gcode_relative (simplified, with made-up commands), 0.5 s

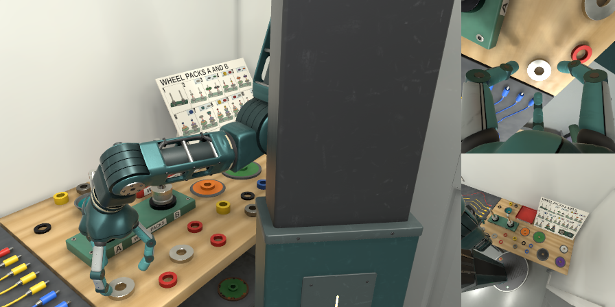R -43 370 47, 0 0 -100, -68 -73 0, 75, tips 0 -46 152, 39 23 152, -40 23 152. Base. Camera -628 198 541, 91 -6 -41, -7 -100 -1

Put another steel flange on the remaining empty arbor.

G91 G1 X-2.6 Y-0.9 Z-26.5 A0.0 B0.0 C0.0 S58.7
M100 (thumb) 0.0 3.4 0.1
M100 (index) -2.2 -1.3 0.1
M100 (middle) 3.2 -1.8 0.1
